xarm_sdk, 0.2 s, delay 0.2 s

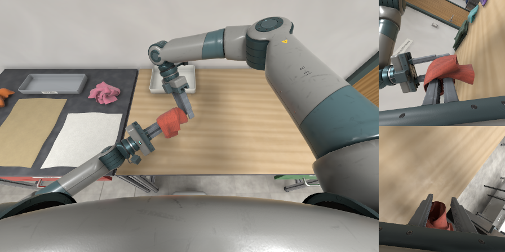R 503 10 952, -44 -36 -82, -64 -52 57, 46. L 464 80 967, 63 -78 0, -41 -33 -85, 8. Base. Head 0 60. Camera 122 2 1509, 50 0 -87, 0 -100 0
right.set_servo_cartesian([503.4, 9.6, 951.8, 145.3, 0.0, -50.9])
right.set_gripper_position(305)
left.set_servo_cartesian([464.1, 79.8, 967.1, -90.1, -31.7, -140.8])
left.set_gripper_position(52)
base.move(0.0, 0.0, 0.0)
head.move(0.1, 59.9)

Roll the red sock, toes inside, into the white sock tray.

right.set_servo_cartesian([488.8, 20.7, 946.1, 145.2, 0.0, -50.9])
right.set_gripper_position(365)
left.set_servo_cartesian([464.2, 79.8, 967.2, -90.1, -31.7, -140.8])
left.set_gripper_position(58)
base.move(0.1, -0.1, 0.0)
